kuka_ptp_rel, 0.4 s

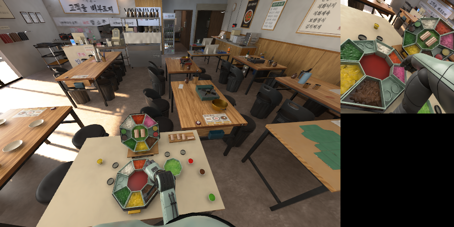R joints -50 -16 135 13 -84 -19, 253 311 909, -1 0 -100, 31 95 0, 115, tips 19 -28 138, 27 141 138, 5 141 139, -16 143 134. Torso joints 694. Base. Head 38 40. Camera 97 53 1684, 60 47 -64, 61 -79 0

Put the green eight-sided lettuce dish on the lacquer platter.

PTP_REL {A1 16.62, A2 10.67, A3 -8.68, A4 15.72, A5 -12.23, A6 -25.07}
SET_thumb({thumb_x -0.3, thumb_y -3.4, thumb_z -2.0})
SET_index({index_x 0.0, index_y 2.1, index_z 0.0})
SET_middle({middle_x 0.5, middle_y 1.9, middle_z -0.4})
